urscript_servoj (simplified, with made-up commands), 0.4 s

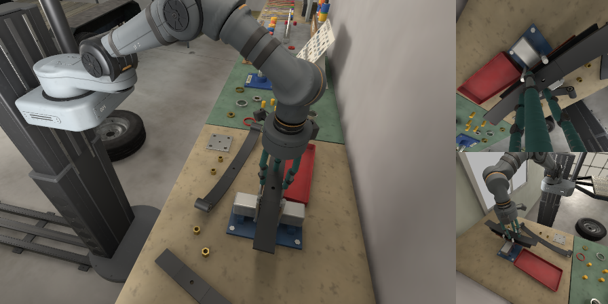R joints 1 14 55 66 -12 72 -39, 673 -84 176, -1 14 -99, -1 -99 -14, 53. Torso joints 886. Base. Camera 633 -539 669, -14 72 -68, 98 21 2
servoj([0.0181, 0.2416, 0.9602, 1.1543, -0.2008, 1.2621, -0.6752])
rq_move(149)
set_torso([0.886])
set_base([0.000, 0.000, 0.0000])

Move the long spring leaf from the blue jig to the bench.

servoj([-0.0205, 0.2878, 0.7821, 1.3642, -0.1950, 1.2193, -0.6685])
rq_move(160)
set_base([0.000, 0.000, 0.0001])
